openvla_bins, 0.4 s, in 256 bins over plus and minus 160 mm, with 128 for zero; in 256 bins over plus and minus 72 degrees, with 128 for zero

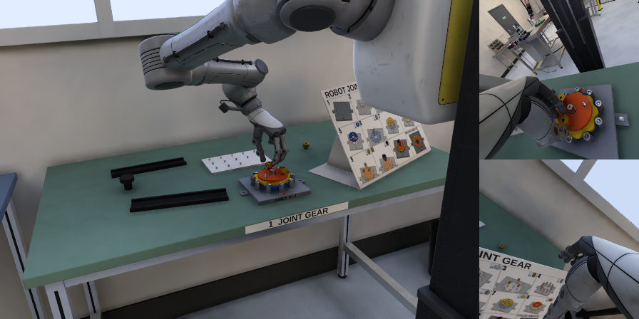R 508 -347 1230, 5 93 37, -35 -33 88, 104, tips 9 -10 133, 25 112 135, 7 113 135, -11 113 131. L 86 -1 1164, 4 93 37, -84 -17 51, 22, tips 15 -32 134, 26 -70 135, 7 -70 135, -11 -45 63. Base. Camera 514, -5 -93 -37

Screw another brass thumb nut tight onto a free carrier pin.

128 128 128 128 128 128 255 128 128 128 128 128 128 128 128 128 128 128 128 127 129 127 124 51 98 59 128 128 128 128 127 128 128 128 128 128 129 132 128 128 128
